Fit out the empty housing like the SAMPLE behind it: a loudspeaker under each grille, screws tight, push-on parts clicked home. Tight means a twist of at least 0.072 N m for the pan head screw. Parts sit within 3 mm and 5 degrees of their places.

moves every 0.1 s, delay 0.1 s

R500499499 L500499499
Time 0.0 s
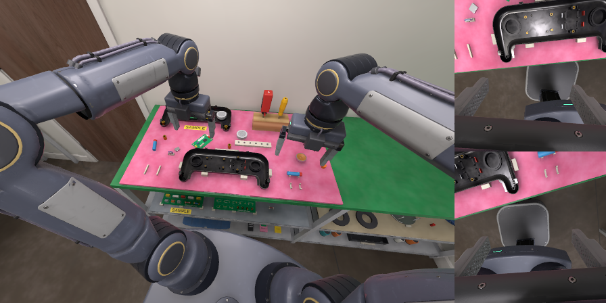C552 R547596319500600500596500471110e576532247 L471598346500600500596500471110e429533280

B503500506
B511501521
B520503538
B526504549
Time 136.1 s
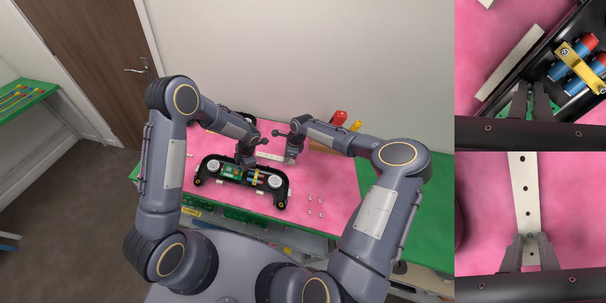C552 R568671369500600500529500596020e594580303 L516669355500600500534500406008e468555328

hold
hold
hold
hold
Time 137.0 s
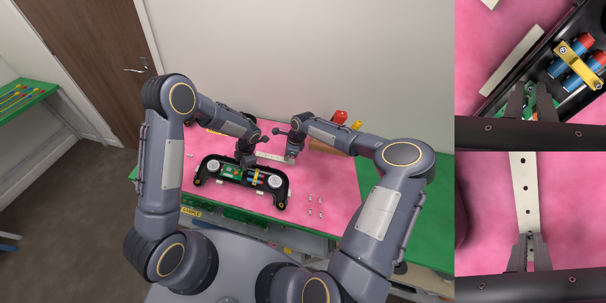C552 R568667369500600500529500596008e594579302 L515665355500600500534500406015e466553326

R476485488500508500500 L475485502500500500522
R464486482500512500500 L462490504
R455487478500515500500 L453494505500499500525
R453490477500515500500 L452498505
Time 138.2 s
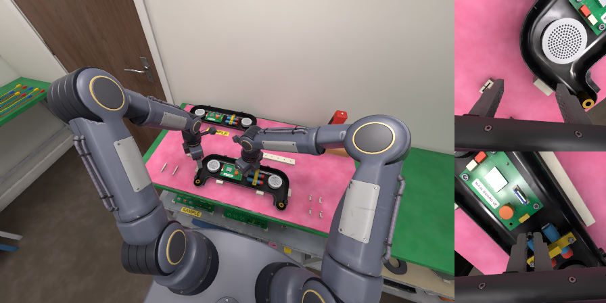C552 R517665344501600500578499563008e570563304 L461662363500600500536500407070e435546316

R488508493500505500500 L455503505500499500500
L457503505
L465502504
R501499499 L478501502
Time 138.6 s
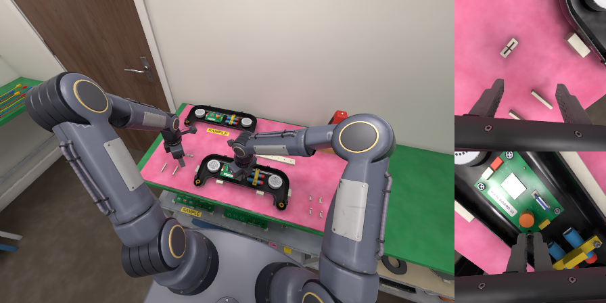C552 R512667342501600500582499558008e565564306 L441664365501600500537500407070e427547314

L489501500
hold
hold
hold
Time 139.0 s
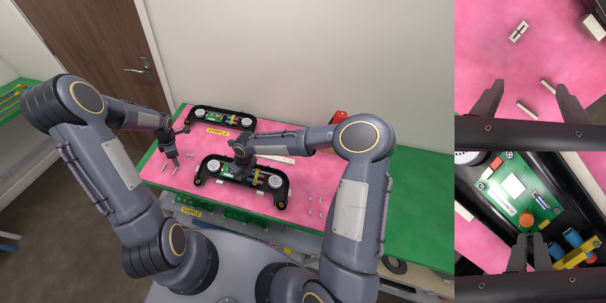C552 R512667342500600500581500558008e565564306 L437664366500600500537500407070e425548313

hold
hold
R501499499
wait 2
R501500498 L501499499
R501501497
R501502498
R500502499
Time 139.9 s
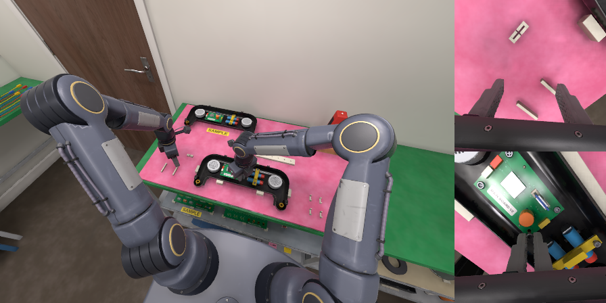C552 R512668342500600500581500558008e565564306 L437664366500600500537500407070e425548313

R500503499
R500503499
R501502499
hold
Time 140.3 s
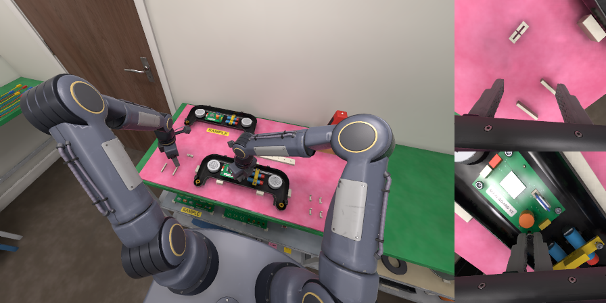C552 R512669342500600500581500558008e565564306 L437664366500600500537500407070e425548314

L501499499
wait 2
R501500498
R501499498
hold
R501500498
R500501499
R500502499
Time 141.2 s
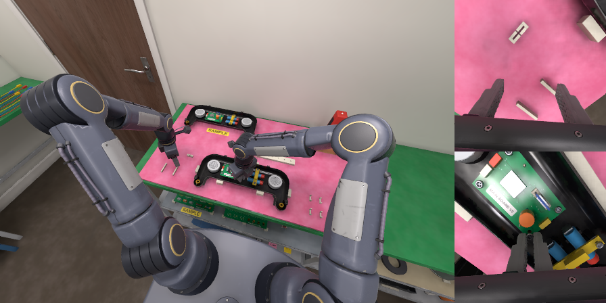C552 R512669342500600500581500558008e565564306 L437664366500600500537500407070e425548313

hold
hold
R500500499
R500499499
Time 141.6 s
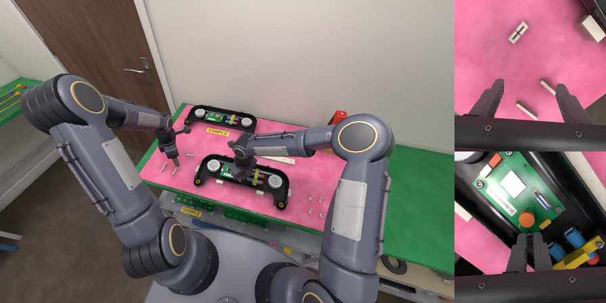C552 R512669342500600500581499558008e565564306 L437664366500600500537500407070e425548314

hold
R500499500
R500500500
hold
R500501499
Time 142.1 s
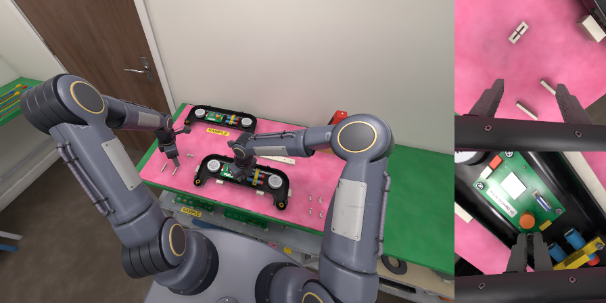C552 R512669342500600500581500558008e564564306 L437664366500600500537500407070e425548313

R501501499
hold
R501500498
hold
hold
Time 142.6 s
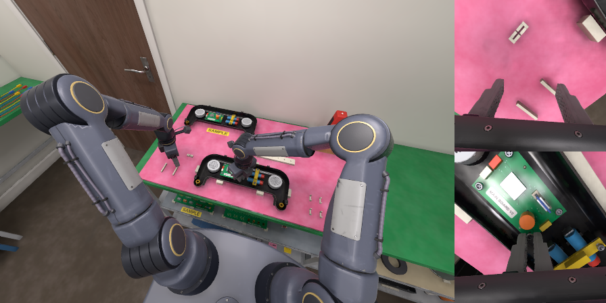C552 R512669342500600500581500558008e564565306 L437664366500600500537500407070e425548313

hold
hold
R501499499500500500507
hold
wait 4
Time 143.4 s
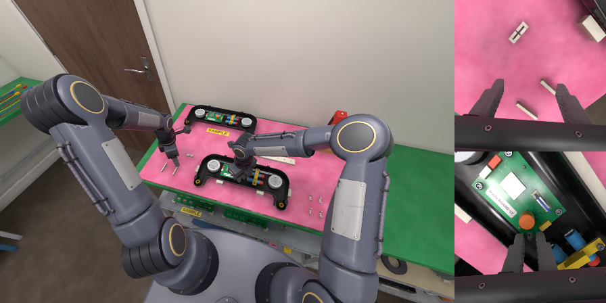C552 R512669342500600500581500558015e564565306 L437664366500600500537500407070e425548313

R500496499
R500488499
R505484497501501501511
R513485493502502501500
R527488488503504502510
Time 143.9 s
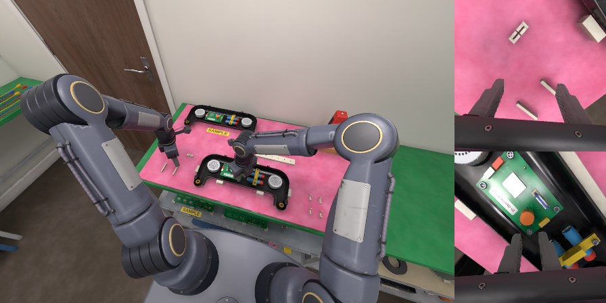C552 R513665342500600501582500558026e566562304 L437664366500600500537500407070e425548313

R540491484504506503500e535483474
R549493483505508504511
R552495484506508504500
R553497485506508503511
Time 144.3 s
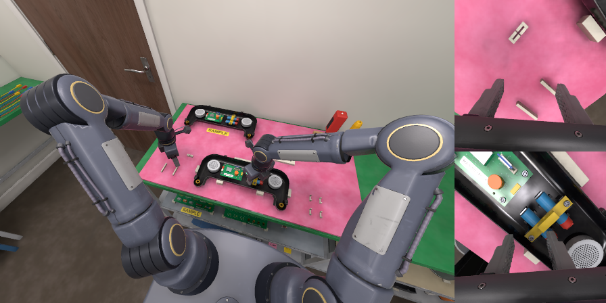C552 R531661335495600508587500549047e582553289 L437664366500600500537500407070e425548314

R554498487506508503500
R554498490506508503511
R554498492507508503500
R555498495507509502510
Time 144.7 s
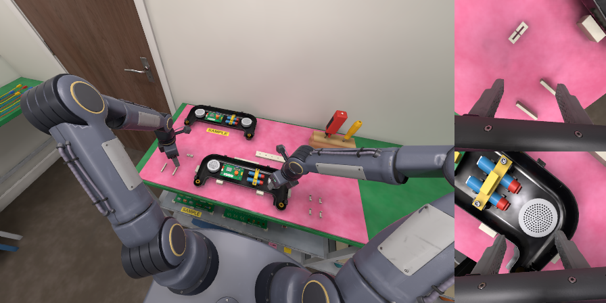C552 R551660331492598517592500540070e591548276 L437664366500600500537500407070e424548314

R555497498507509502500
R554497501506508502500
R554497504506508502500e520506475
R555496507507508501500e520508478
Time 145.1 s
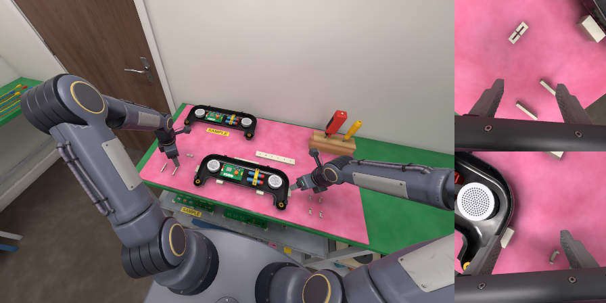C552 R575659330492596528596500527080e599547262 L437664366500600500537500407070e424548314

R554495510507508501500
R555494514507508501500
R554495517507508501500
R552494520508509501500
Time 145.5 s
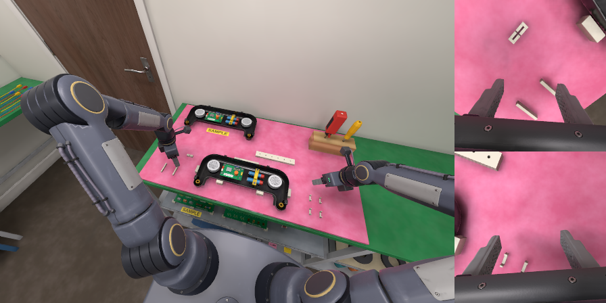C552 R599658334494592538599500515080e607551254 L437664366500600500537500407070e424548314

R550493523508509500500
R550492526507508500500
R547492528507508500500
R546491531508508500500
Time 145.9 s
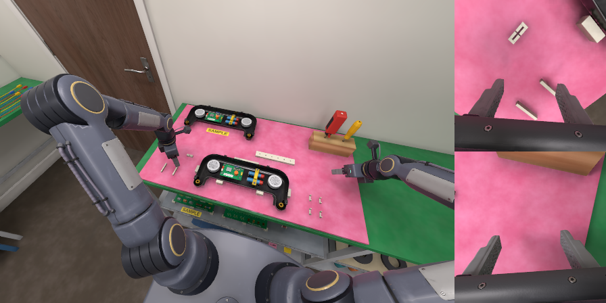C552 R622655344498587549600500503080e614559252 L437664366500600500537500407070e424548314

R546491534508509499500
R543492535507509499500
R542492538507508499500
R541494539507508499500
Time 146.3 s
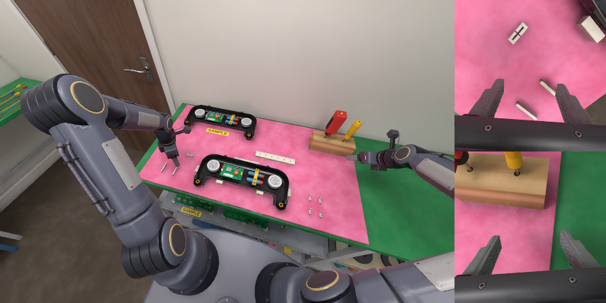C552 R642652359505582558600500490080e620568258 L437664366500600500537500407070e424548314

R539497541508509498500e506532528
R536501541508509498500
R532506540507508498500
R525514533505506498500
